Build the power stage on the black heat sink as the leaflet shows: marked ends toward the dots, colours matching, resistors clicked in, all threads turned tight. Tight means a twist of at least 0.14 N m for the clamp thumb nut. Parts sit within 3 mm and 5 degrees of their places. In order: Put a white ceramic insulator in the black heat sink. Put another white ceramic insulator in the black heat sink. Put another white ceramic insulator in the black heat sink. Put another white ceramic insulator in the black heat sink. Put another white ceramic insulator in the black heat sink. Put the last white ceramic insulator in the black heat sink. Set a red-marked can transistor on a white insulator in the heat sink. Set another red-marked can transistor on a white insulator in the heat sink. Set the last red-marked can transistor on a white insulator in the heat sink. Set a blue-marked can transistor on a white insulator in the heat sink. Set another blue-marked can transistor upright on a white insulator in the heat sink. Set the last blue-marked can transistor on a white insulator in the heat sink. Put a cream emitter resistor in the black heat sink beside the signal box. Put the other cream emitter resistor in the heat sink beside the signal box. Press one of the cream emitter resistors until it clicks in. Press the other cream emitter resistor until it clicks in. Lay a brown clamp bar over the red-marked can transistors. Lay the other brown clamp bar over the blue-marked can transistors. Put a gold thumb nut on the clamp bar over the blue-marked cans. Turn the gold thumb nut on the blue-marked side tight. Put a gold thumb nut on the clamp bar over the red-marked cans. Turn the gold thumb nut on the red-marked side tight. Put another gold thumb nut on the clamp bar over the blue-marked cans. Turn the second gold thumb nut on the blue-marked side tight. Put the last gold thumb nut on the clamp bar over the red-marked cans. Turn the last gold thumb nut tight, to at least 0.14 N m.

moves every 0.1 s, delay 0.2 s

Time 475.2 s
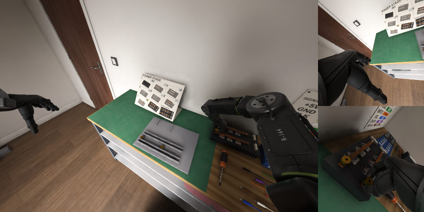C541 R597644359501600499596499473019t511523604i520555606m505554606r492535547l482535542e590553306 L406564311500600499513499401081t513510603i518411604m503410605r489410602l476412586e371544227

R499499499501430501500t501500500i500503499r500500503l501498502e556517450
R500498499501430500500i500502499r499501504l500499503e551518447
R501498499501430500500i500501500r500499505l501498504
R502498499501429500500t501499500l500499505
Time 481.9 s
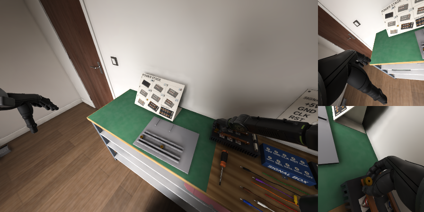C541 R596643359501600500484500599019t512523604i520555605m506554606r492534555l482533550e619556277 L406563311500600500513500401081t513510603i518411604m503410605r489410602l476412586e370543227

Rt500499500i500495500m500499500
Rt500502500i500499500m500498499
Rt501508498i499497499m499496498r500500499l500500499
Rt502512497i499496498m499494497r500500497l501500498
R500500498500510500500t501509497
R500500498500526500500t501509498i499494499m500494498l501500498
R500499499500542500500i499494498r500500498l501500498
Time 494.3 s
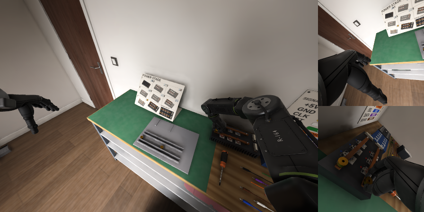C541 R597644359500600499586499449014t511526604i520552606m505552605r491536547l481535543e585558309 L406564311500600500513500401081t513510603i518411604m503410605r489410602l476412586e371544227

R501498500500477501500t500499500i499502500m500502500
R501499499500460500500t500498500i500502500m500502500e527488486
R501500498500445500500t500496500i500503500m500503500e543494475
R500500498500435501500e554504463 Le500499501
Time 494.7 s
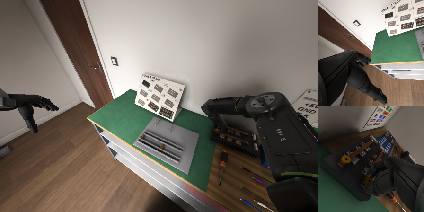C541 R597643359500600498596499471018t511524604i519555606m505554605r492535547l482535542e588553308 L406563311500600499513499401081t513510603i518411604m503410605r489410602l476412586e371544226

R499499499501431501500i500503500r500500501l500500501e557513454
R499499499501429501500t501500500m500501500r499500503l501498502e555518448
R500498500502429500500t501500500m500501500r499499503l500499503
R501497499502429500500r500499505l501498504
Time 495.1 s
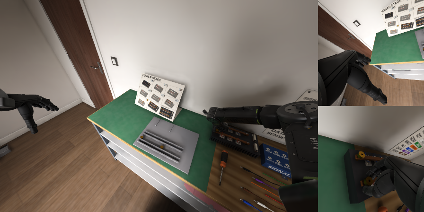C541 R596644359500600498589501546024t511521604i520558606m505557605r492535548l482534543e606556294 L406563311500600500513500401081t513510603i518411604m503410605r489410602l476412586e370544227

R501498498501430500500t501500500r500499504l500499505e530504457
R501499497501436500500r500500504
R501499497501443500500r500500502
R501499499501452501500r500500502
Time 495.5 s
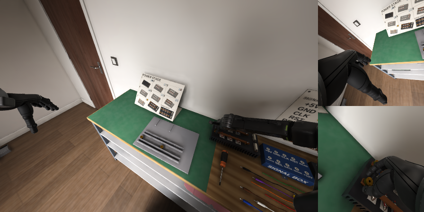C541 R596644358501600498528501596025t512521604i520558606m505557605r492534554l482532549e617558280 L406563311500600500513500401081t513510603i518411604m503410605r489410602l476412586e370544227

R501498501502468501500l501500501
hold
hold
R501499499
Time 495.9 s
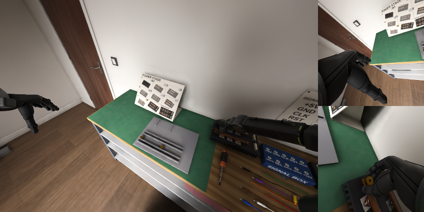C541 R596644359501600500485500599025t513521604i520558606m505557605r492534555l482532550e618556278 L406563311500600500513500401081t513510603i518411604m503410605r489410602l476412586e370544227

hold
R500499498500500500500
R500499499i500497499
Rt500504500i500493499m500496500
hold
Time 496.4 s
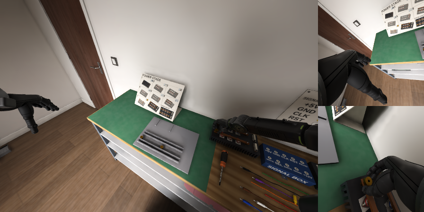C541 R596643359501600500484500599024t513521604i520558606m505557605r492534555l483532550e618556278 L406563311500600500513500401081t513510603i518411604m503410605r489410602l476412586e370544227

Rt500504500m500496500
Rt500499500i500496500m500496500
Ri500501500m500496500
Rm500496500
Rt500503500i500498500m500499500
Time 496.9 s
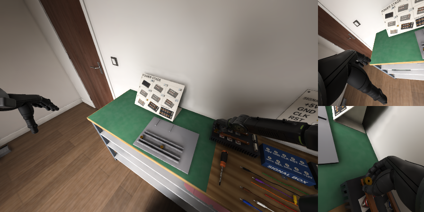C541 R597643359501600500484500599018t512522604i520553605m505552605r492534555l482532550e618556278 L406563311500600500513500401081t513510603i518411604m503410605r489410602l476412586e370544227

Rt501508498i500495499m500498498r500500499l500501499
Rt501508498r500500497l500500498
hold
R499500498500510500500i499496499m500496499l500500498
R499500498499526500500t500508498i499495498r500500498l501500498
